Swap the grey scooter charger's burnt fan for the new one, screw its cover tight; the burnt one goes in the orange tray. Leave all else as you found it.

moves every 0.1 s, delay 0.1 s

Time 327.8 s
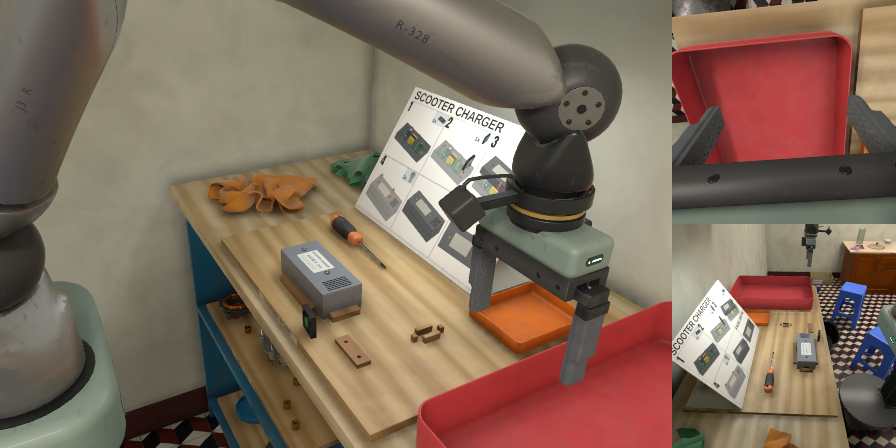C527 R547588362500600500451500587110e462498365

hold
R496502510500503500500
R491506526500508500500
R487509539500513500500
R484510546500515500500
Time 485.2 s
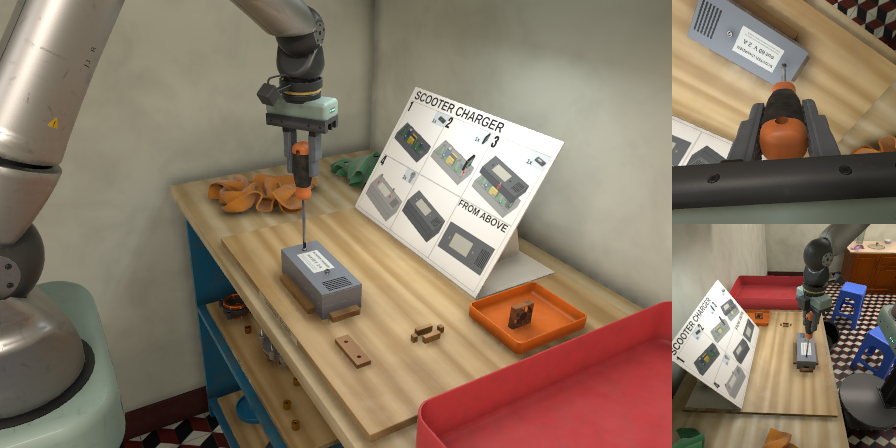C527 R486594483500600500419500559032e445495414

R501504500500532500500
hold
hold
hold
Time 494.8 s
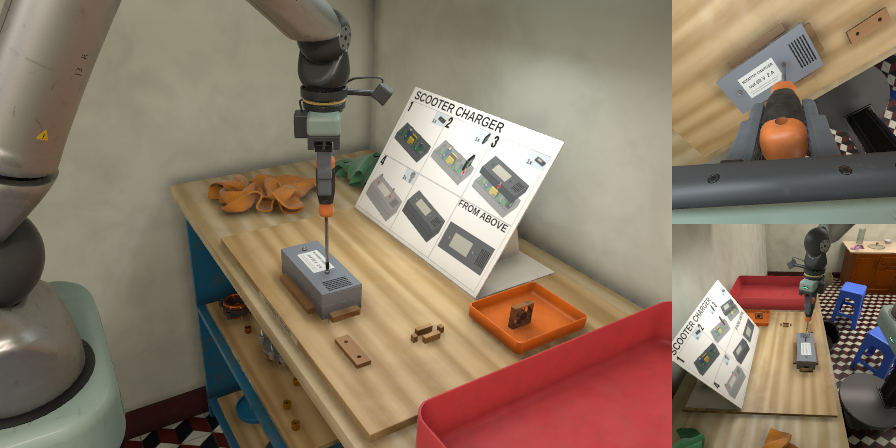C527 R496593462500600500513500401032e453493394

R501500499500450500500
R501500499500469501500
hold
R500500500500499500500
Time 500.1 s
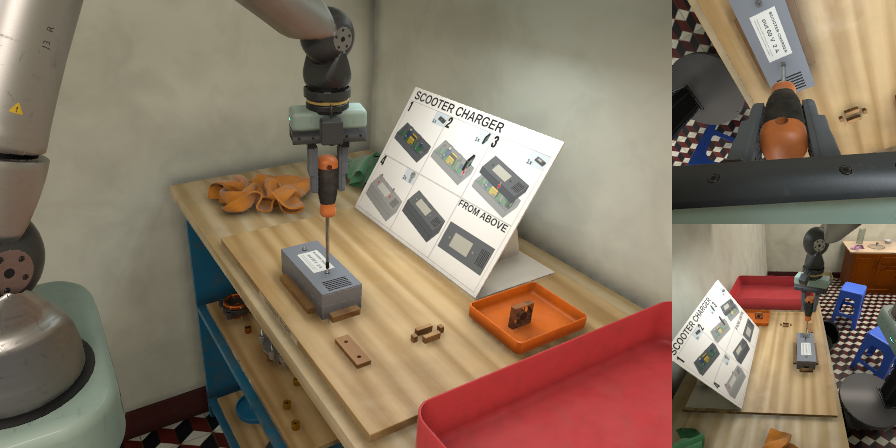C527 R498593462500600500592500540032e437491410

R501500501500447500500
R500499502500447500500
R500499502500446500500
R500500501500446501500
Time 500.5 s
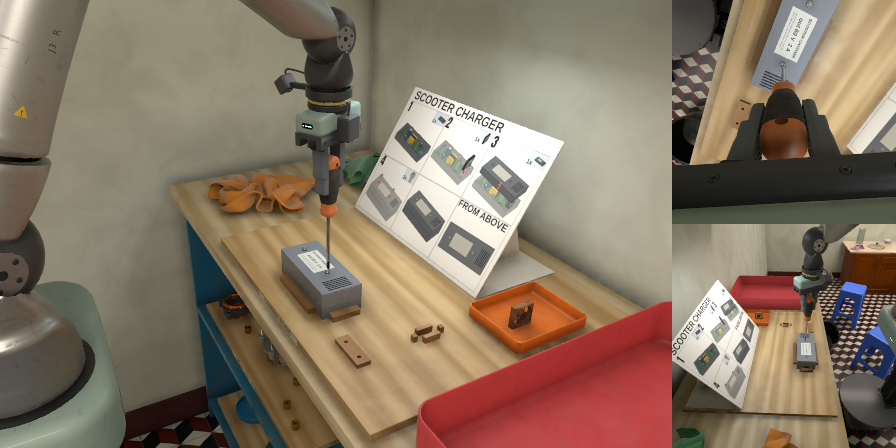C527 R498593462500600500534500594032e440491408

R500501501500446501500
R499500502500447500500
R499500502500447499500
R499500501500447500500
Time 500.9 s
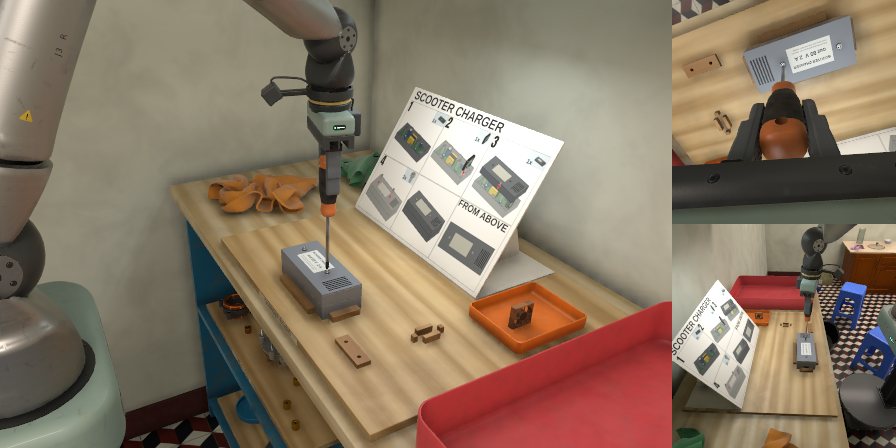C527 R498593463500600500453500588032e442491406

R499500501500447500500
R498500501500446500500
R498500500500446500500
R498500499500447500500
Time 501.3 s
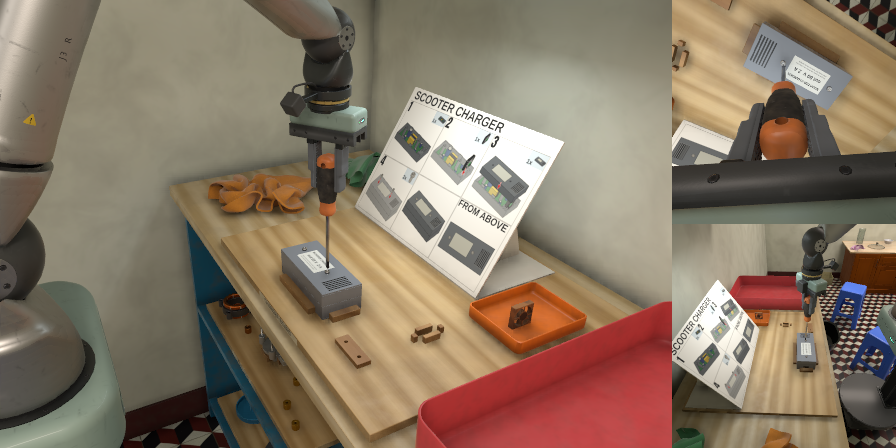C527 R497593463500600500403500525032e445491403

R498500499500447500500
R499500499500446500500
R499500499500447500500
R499500499500447500500
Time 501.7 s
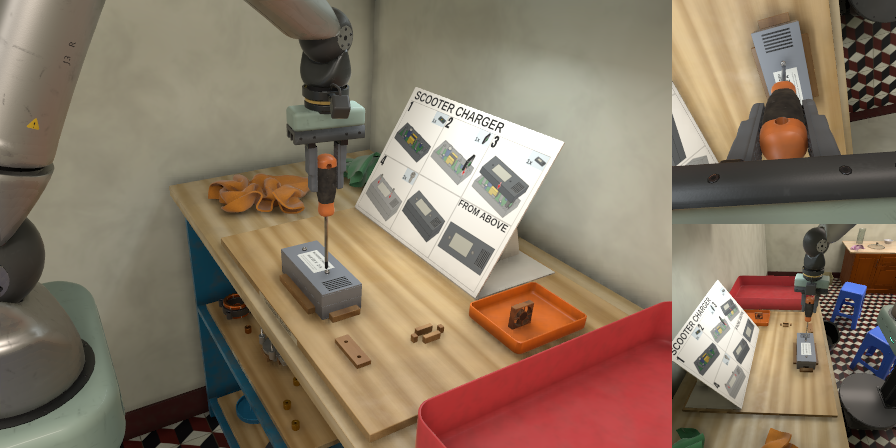C527 R497593463500600500416500446032e447491400

R499500499500447500500
R500500498500447500500
R500500498500447500500e509502489
R500500499501446500500
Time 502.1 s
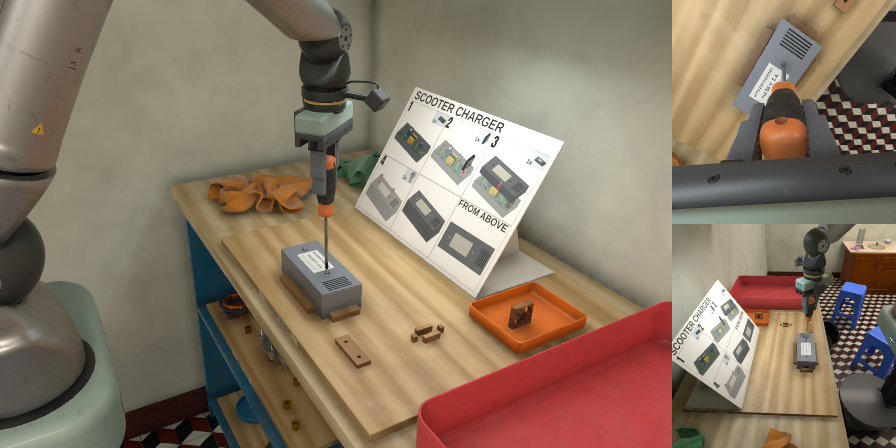C527 R496593462500600500471500404032e450492398

R501500499501446500500
R501500498500447500500
R501500498500451500500
R501500499500469500500
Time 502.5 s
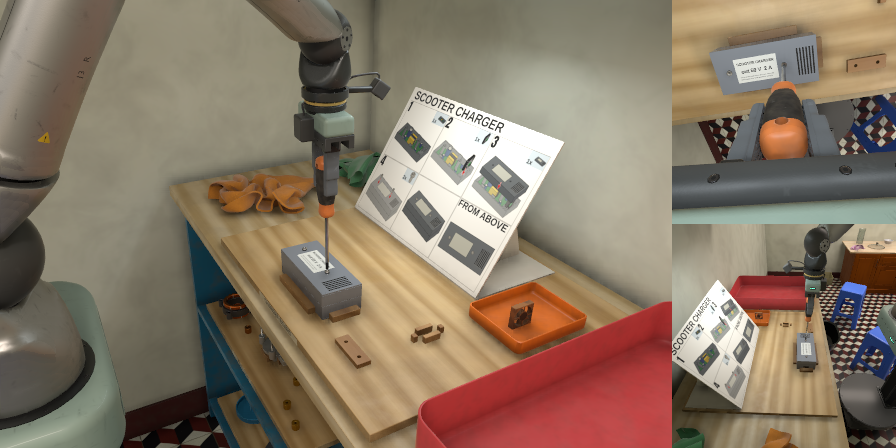C527 R497593462500600500559500419032e455493392

hold
hold
R500499500500500500500
hold
R500500500
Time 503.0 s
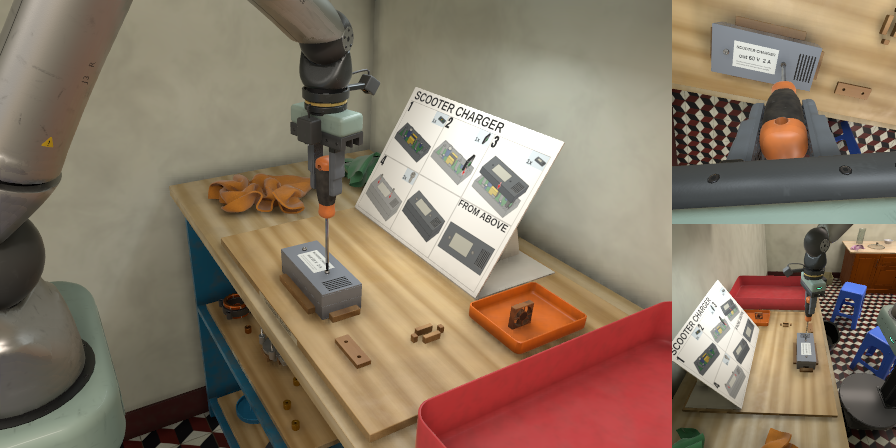C527 R497593461500600500573500431032e456494392

R500504500
R499507501500504500500
R499505501500523500500
R499504501500543500500
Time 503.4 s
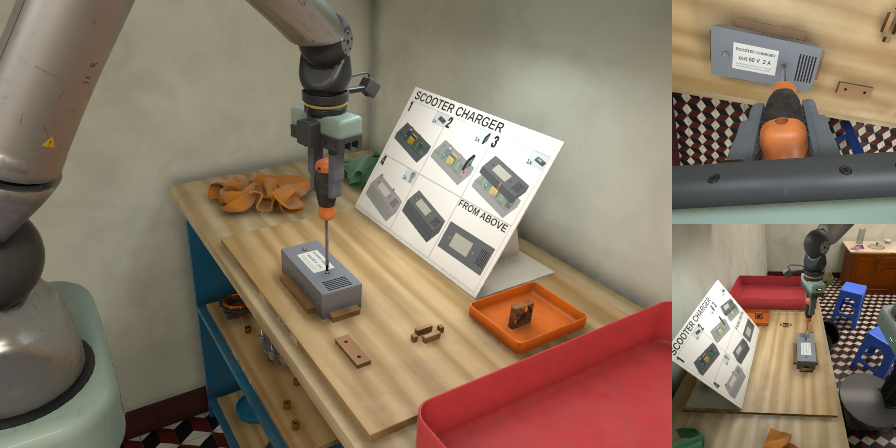C527 R497594462500600500561500421032e455494393

R499504502500553500500
R499504502500555500500
R499504502500555500500
R500504502501555500500
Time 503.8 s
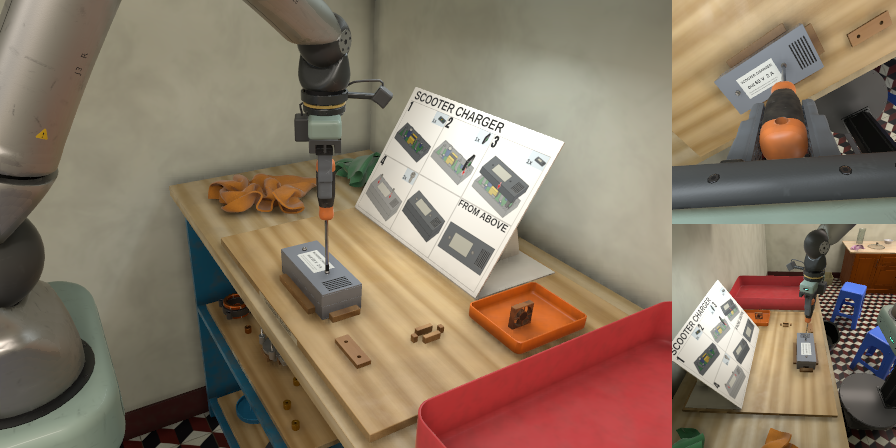C527 R496594462500600500495500400032e452493396

R500504502501555500500
R500504502501555500500
R501504502500555500500
R501504502501555501500
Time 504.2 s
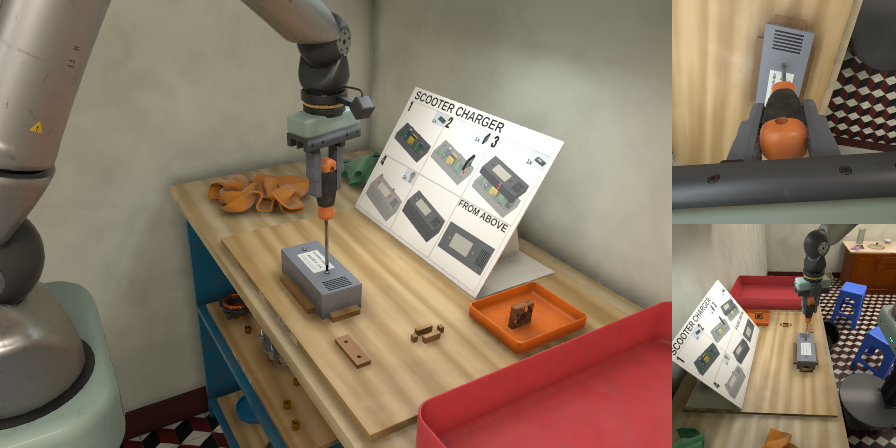C527 R496594463501600499416500445032e448492401

R501503501501555500500
R501503501501555500500
R502503501501555500500
R502504501501555500500
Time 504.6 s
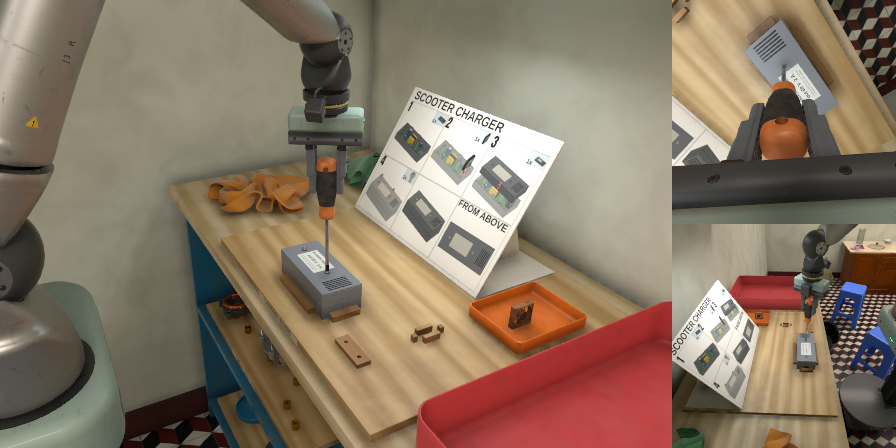C527 R497594463500600499403500526032e445492404

R501503500501555500500
R501503500501555500500
R501503500501555500500
R501503500500555500500
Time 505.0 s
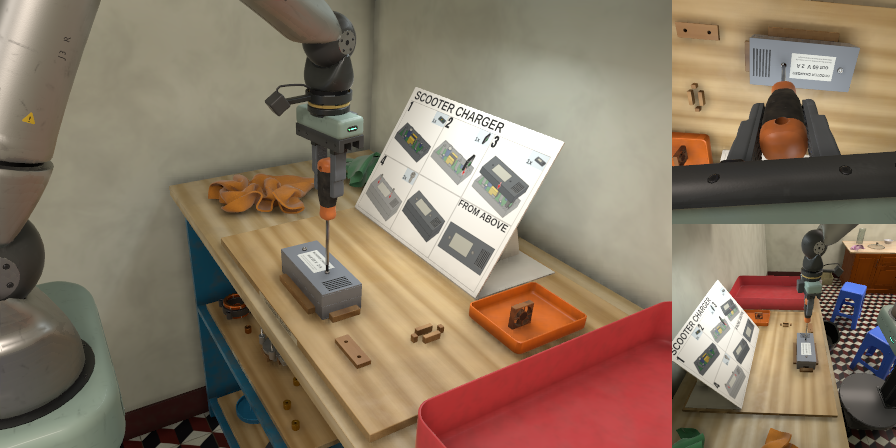C527 R498594463500600500445500584032e443491406

R501503499501555500500
R500503499501555499500
R500503499500556499500
R500503499500555500500
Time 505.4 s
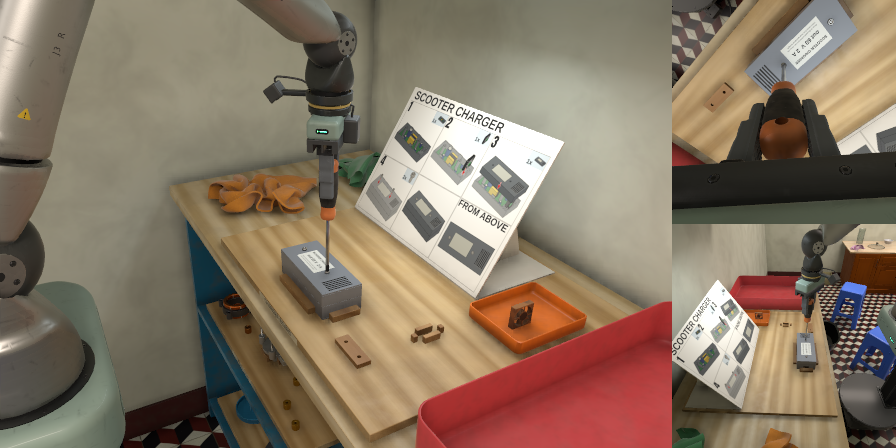C527 R498594462500600499526501597032e440491409

R500503499501555500500
R499503499500555499500
R498503500500555499500
R498503499500555499500
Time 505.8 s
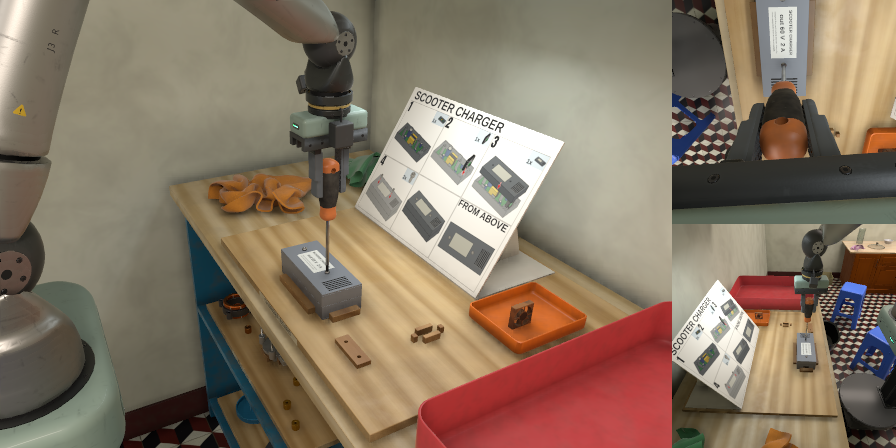C527 R498594462500600499589501545032e438491411

R499503499500555499500
R499503500500555500500
R499503500500555500500
R498503501500552499500
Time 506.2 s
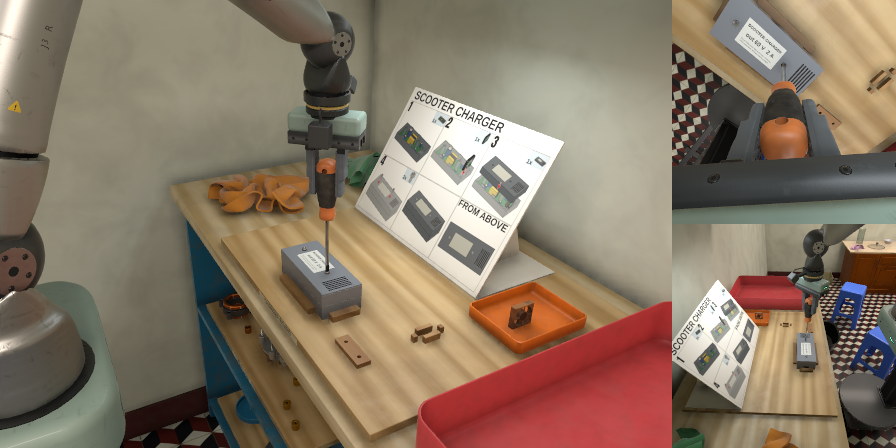C527 R497594461499600500593501464032e434491414

R499503501500532499500
R500503500500511500500
hold
hold
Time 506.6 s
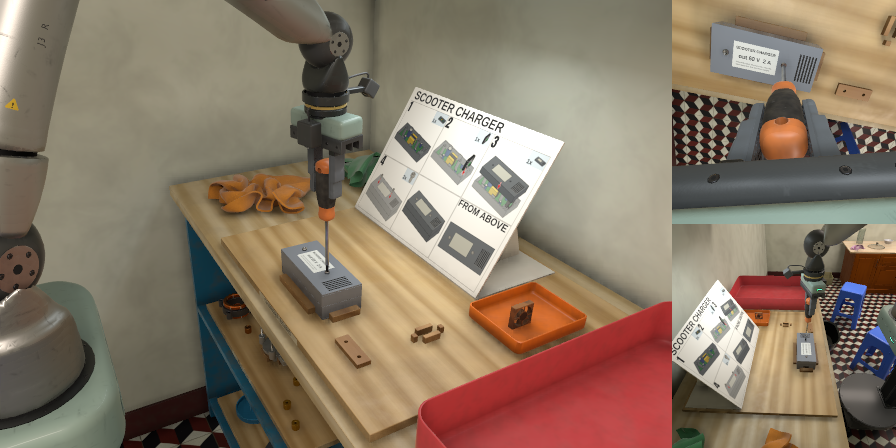C527 R497594461500600500573500431032e432492416

R500499500500494500500
R500495500500486500500
R501494500500470500500
R501497500500455500500
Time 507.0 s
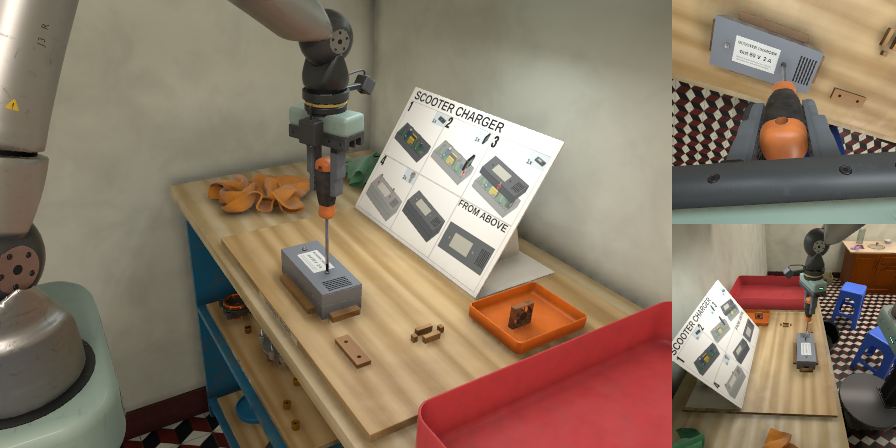C527 R497593461500600500583500444032e432491415

R502500500500448500500
R502500500500447500500
R502500500500447500500
R501500501500447500500
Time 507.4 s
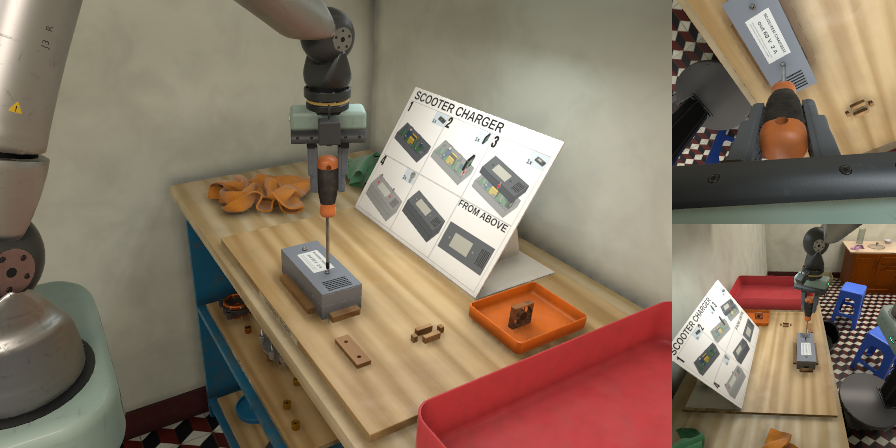C527 R498593461500600500598500520032e435491412

R501500501500447500500
R501500501500447500500
R501500501500447500500
R500500502500446500500
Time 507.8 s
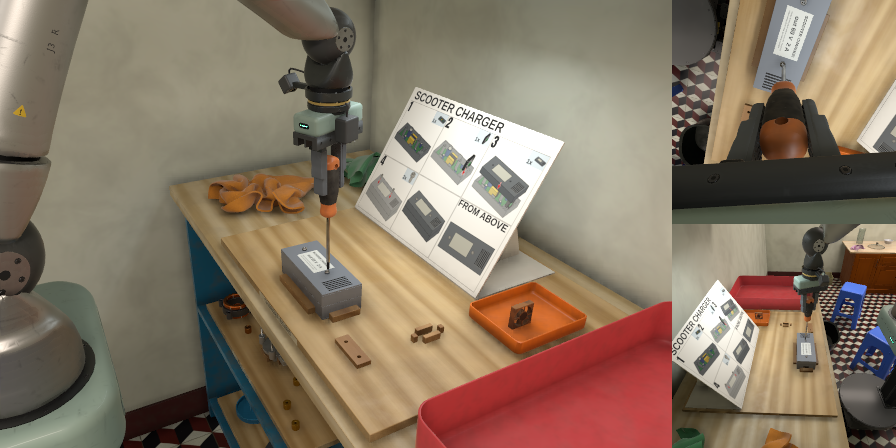C527 R498593462500600500552500585032e438491410

R500500502500446500500
R500500501500447501500
R500500501500447500500
R499500502500447500500
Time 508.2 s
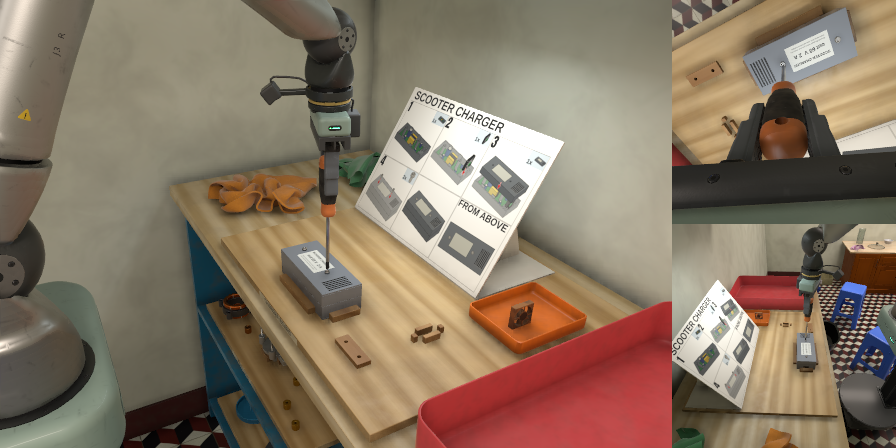C527 R498593463500600500463500593032e441491407

R498500501500446500500
R499500501500446500500
R499500500500447500500
R498500500500447500500
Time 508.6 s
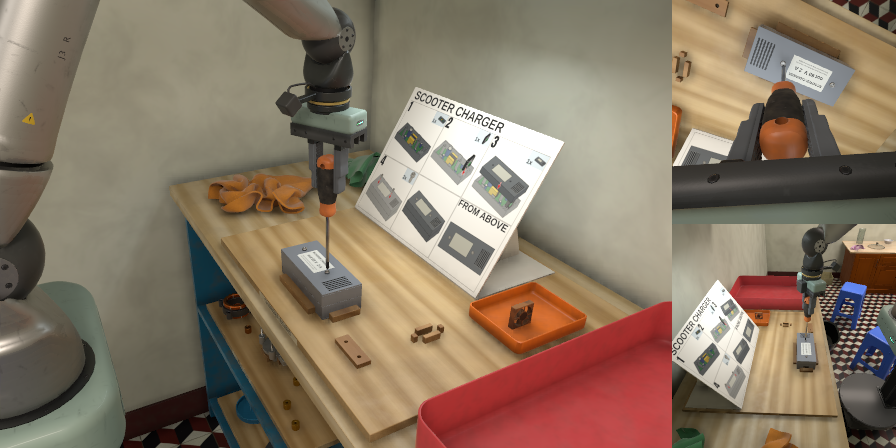C527 R497593463500600500407500536032e444491404

R498500500500446500500
R498500500500447500500
R498500499500447500500
R498500499500446500500
